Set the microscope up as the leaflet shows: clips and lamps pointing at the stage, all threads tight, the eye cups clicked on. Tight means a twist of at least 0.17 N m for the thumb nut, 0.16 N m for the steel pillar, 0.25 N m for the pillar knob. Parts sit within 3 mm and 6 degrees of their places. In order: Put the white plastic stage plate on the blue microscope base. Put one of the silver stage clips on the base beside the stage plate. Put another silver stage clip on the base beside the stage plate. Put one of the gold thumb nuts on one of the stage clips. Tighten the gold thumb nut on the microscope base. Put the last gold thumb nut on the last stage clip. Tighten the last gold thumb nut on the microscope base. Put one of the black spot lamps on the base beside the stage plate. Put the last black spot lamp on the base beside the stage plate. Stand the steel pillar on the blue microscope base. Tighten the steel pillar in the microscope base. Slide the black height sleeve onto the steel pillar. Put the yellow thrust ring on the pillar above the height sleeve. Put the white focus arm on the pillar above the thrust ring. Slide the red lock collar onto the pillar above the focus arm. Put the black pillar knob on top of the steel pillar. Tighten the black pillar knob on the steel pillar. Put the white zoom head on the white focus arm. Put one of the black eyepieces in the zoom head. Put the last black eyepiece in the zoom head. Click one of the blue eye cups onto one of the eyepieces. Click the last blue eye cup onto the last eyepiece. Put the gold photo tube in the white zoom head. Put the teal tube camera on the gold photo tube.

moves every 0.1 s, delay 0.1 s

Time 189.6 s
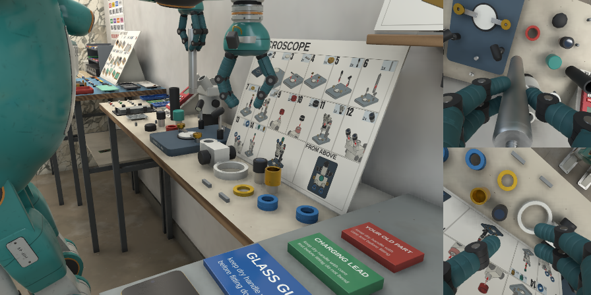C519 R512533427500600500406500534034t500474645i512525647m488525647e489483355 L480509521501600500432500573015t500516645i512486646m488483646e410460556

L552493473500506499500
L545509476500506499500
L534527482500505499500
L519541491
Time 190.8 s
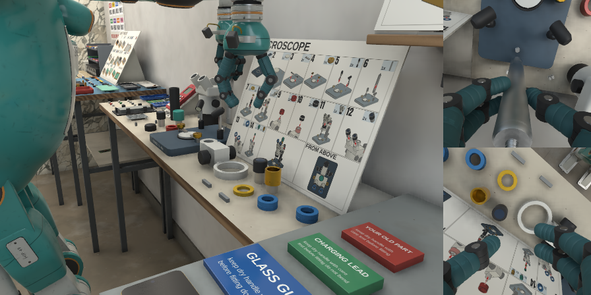C519 R512533427500600500406500534034t500474645i512525647m488525647e489483355 L505529509502600500441502581015t500516645i512486646m488483646e432470530

L489502492
L489503492
L490503493501500501500
L494503496
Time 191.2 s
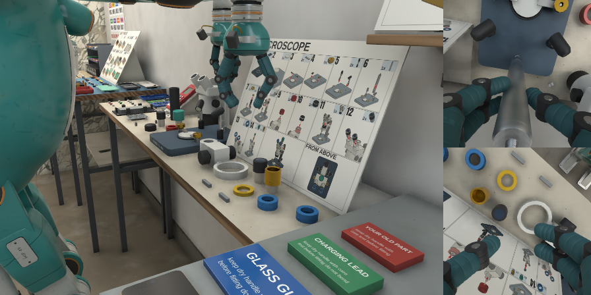C519 R512533427500600500406500534034t500474645i512525647m488525647e489483355 L501531506502600500441501581015t500516645i512486646m488483646e430470533

L498503499
L500503500
L501503500
L500504500
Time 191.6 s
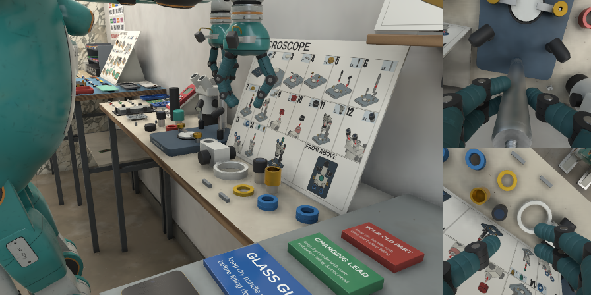C519 R512533427500600500406500534034t500474645i512525647m488525647e489483355 L500532505501600501441500581015t500516645i512486646m488483646e430471533

L500506500
L500502500
L499502499
hold
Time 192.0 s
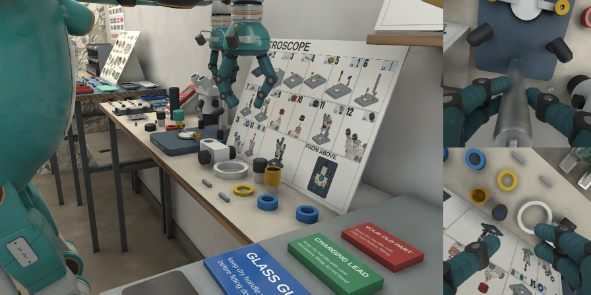C519 R512533427500600500406500534034t500474645i512525647m488525647e489483355 L500534505502600501441500581014t500516645i512486646m488483646e430472533

hold
hold
hold
L499501500500523500500
L500500501500547500500
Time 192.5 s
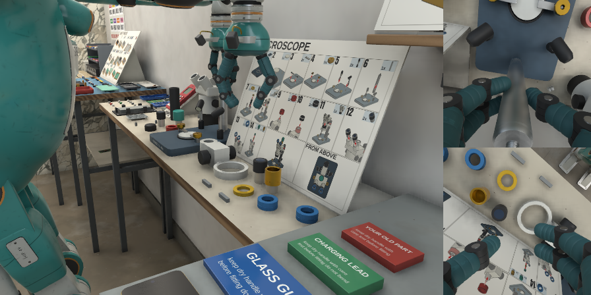C519 R512533427500600500406500534034t500474645i512525647m488525647e489483355 L500534505502600501445500583014t500516645i512486646m488483646e430472533

L501500501500556500500
L501500501500557500500
L501500501500557500500
L501500500500556500500
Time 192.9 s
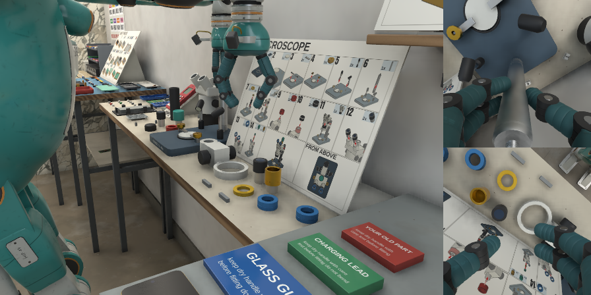C519 R512533427500600500406500534034t500474645i512525647m488525647e489483355 L500534506502600499525500597014t500516645i512486646m488483646e430472533

L501500500500556500500
L501500500500556500500
L501500499500556500500
L501500499500556500500
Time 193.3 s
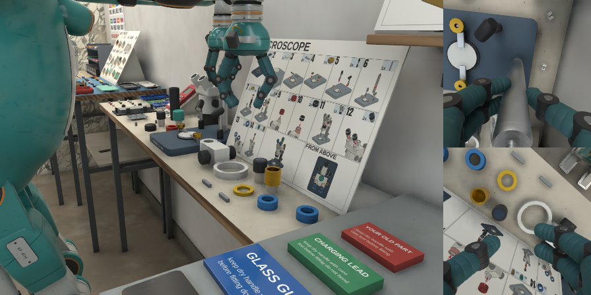C519 R512533427500600500406500534034t500474645i512525647m488525647e489483355 L501534506500600498590501544014t500516645i512486646m488483646e430472532

L501500499499556500500
L500500499499556500500
L500500498500556500500
L500500498500556500500
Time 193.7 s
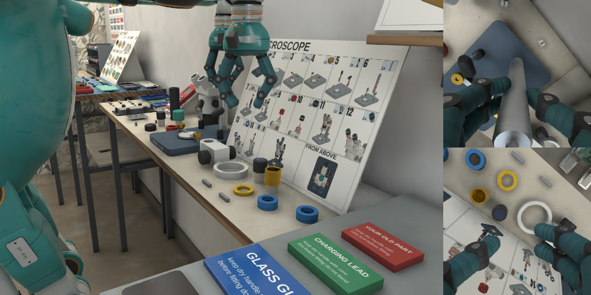C519 R512533427500600500406500534034t500474645i512525647m488525647e489483355 L501534505499600498592501462014t500516645i512486646m488483646e431472530

L499500498500557500500
L499500498500556500500
L499500499499556500500
L498500499499556500500
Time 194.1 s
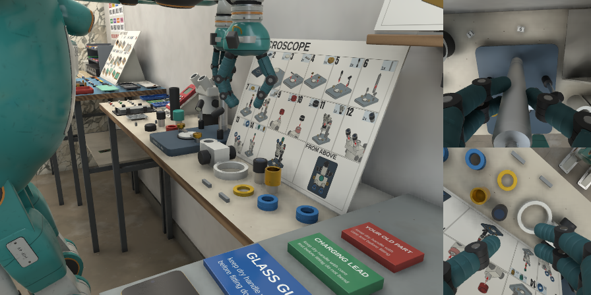C519 R512533427500600500406500534034t500474645i512525647m488525647e489483355 L501534505498600500531501405014t500516645i512486646m488483646e432471529

L498500499499557500500
L498500499500557500500
L498500500500556500500
L498500500499556500500
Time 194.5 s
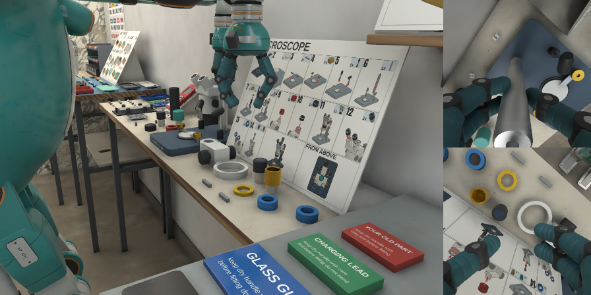C519 R512533427500600500406500534034t500474645i512525647m488525647e489483355 L501534504499600502448501415014t500516645i512486646m488483646e432471529

L498500500499556500500
L498500501500556500500
L498500501500556500500
L499501501500553500500t500485494i500511496m500514495
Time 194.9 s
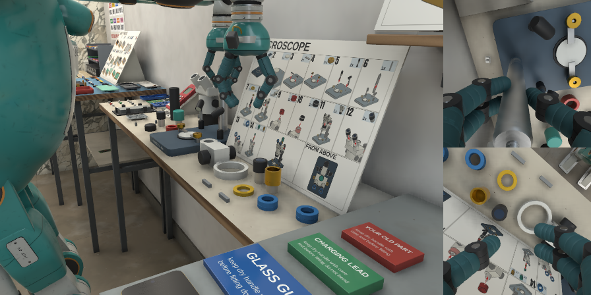C519 R512533427500600500406500534034t500474645i512525647m488525647e489483355 L500534504500600502401501483014t500516645i512486646m488483646e431471531

L499501502499532501500t500495498i500504499m500505499
L500500502498507501500t500501500i500499500m500499500
L500500501499478501500t500502500i500498500m500498500
L500500500500454501500t500503500i500497500m500497500
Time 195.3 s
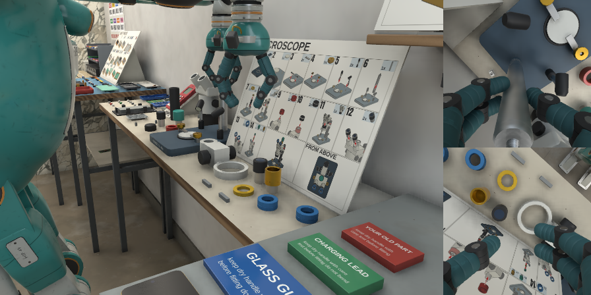C519 R512533427500600500406500534034t500474645i512525647m488525647e489483355 L500534505500600500401500516017t500517645i512484646m488482647e430471532

L500500500500444500500t500504500i500496500m500496500
L500500500500442500500t500508500i500491500m500493500
L501500500500442500500i500491500m500495500
L501500498501443500500
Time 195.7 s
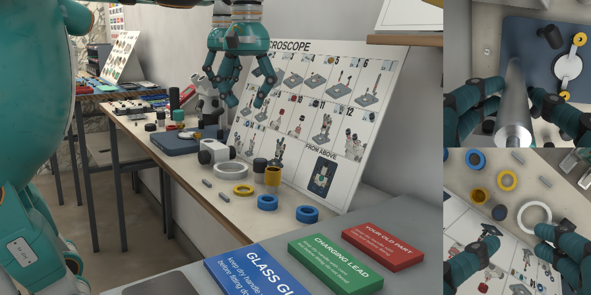C519 R512533427500600500406500534034t500474645i512525647m488525647e489483355 L500534505499600500422499437029t500523645i512478646m488476647e431471531

L501500499501443500500i500498500
L501500500500443500500
L501500500500443500500e500504498
L501500500500443500500
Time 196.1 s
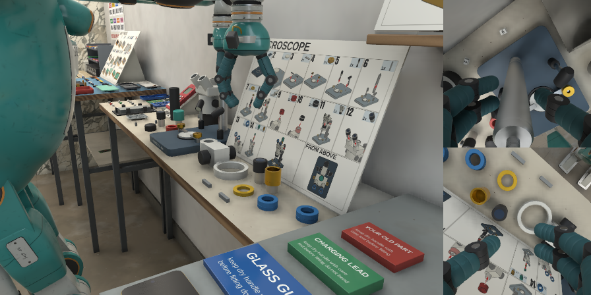C519 R512533427500600500406500534034t500474645i512525647m488525647e489483355 L501534504500600500498500400035t500526645i512474647m488474647e431471531

L501500500501442500500
L502500500501442500500
L501499500501443500500
L501500501500443500500
